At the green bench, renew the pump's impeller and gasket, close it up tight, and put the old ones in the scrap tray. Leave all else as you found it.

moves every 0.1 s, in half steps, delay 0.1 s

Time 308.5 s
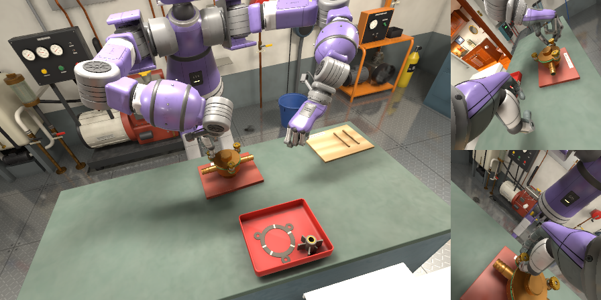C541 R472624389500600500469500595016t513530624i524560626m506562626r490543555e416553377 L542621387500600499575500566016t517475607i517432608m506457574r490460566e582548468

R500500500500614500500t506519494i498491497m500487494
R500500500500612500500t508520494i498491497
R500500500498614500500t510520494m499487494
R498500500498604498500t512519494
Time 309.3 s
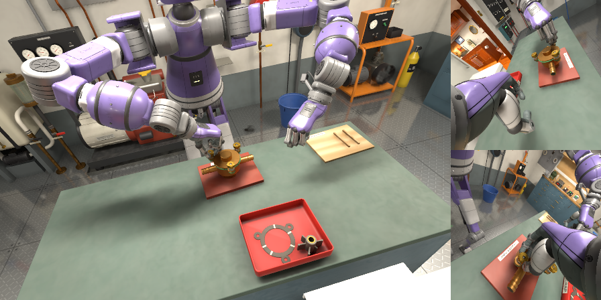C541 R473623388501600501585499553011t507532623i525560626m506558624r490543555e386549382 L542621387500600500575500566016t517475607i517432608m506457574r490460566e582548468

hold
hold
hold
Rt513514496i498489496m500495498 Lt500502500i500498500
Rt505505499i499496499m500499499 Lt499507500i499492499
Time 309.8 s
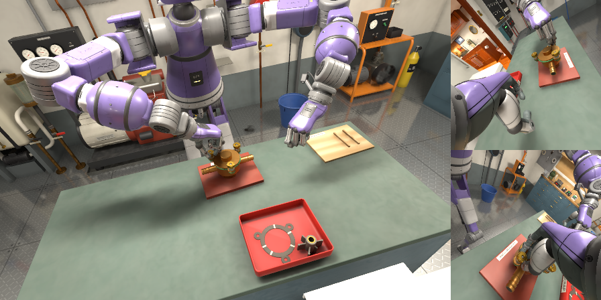C541 R473623388502600500585498553011t509532623i524561626m506556624r490543555e386549382 L542621387500600500575500566016t517475607i517432608m506457574r490460566e582548468

R492498506t500499500i500501500m500501500 Lt498513505i498487504
R492494506t500499500i500501500m500501500 Lt497515512i498484513
R488482500t501498500i500502500m500501500 Lt499515515i499486516
R482470495t501499500i500502500m500501500 Lt502514512i500488511
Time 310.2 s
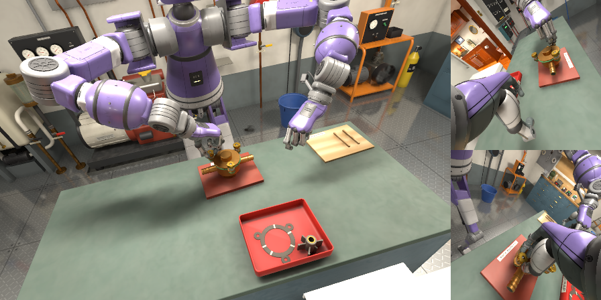C541 R472621388501600501585499552017t508530623i524564627m506560625r490543555e385548382 L542621387500600499575500566042t515491618i515413621m506457574r490460566e582548468

R467466479498498502500t502495500i500506499m500505499r500499502 Lt503508506
R451466466t504490501i500510499m500511500r500499505 Lt501503502i500497501
R436474452t505485501i500514499m500517501r500499505 Lt500502501
R426482444t504483501i500516500m500519501r500499505
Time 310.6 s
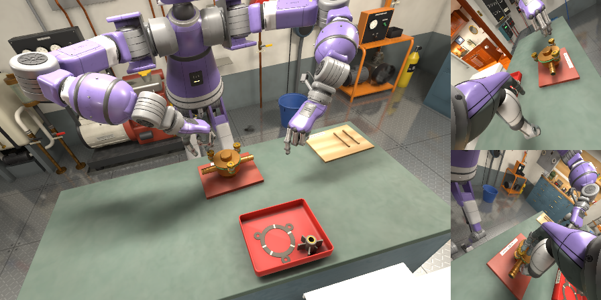C541 R463614382501600500585499553036t511521624i524573626m506571625r490542559e376546386 L542621387500600499575500566053t517499624i515406625m506457574r490460566e582548468

R418488441t503482500i500517500m500519500r500499505 Lt498501500
R420488439t502483500i500516500m500517500r500499505
R428490444t501489500r500499504
R438492452t501495500m500506500
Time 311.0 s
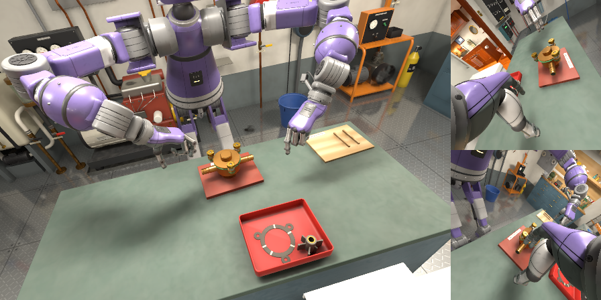C541 R448612371501600500585499553074t514502625i524592626m506591625r490541565e369547391 L542621387500600499575500566054t515500624i515406625m506457574r490460566e582548468

R455494468
R471496479
R488498490
hold
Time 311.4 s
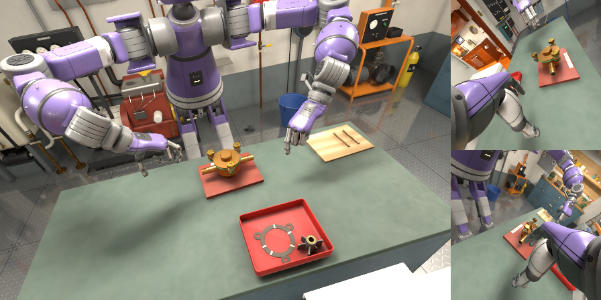C541 R439611364501600500585499553080t515499625i524594626m506594625r490540566e365548393 L542621387500600499575500566054t515500624i515406625m506457574r490460566e582548468

hold
hold
hold
hold
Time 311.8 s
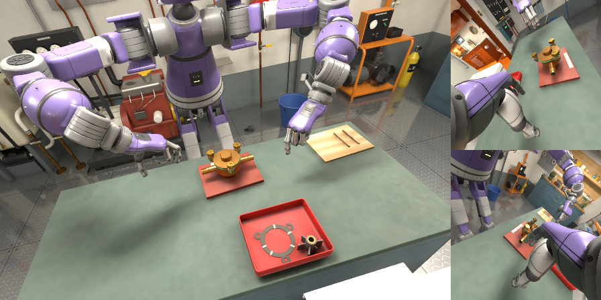C541 R439611364500600500585500553080t515499625i524594626m506594625r490540566e365548393 L542621387500600499575500566054t515500624i515406625m506457574r490460566e582548468

hold
hold
hold
hold
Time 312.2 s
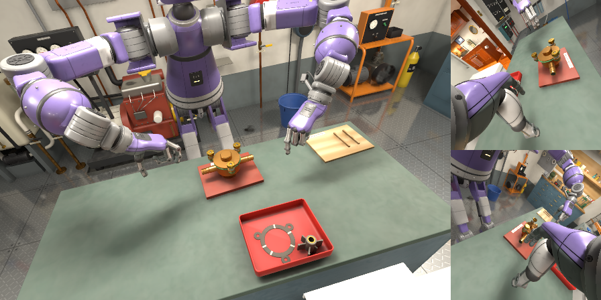C541 R439611364500600500585500553080t515499625i524594626m506594625r490540566e365548393 L542621387500600499575500566054t515500624i515406625m506457574r490460566e582548468

done
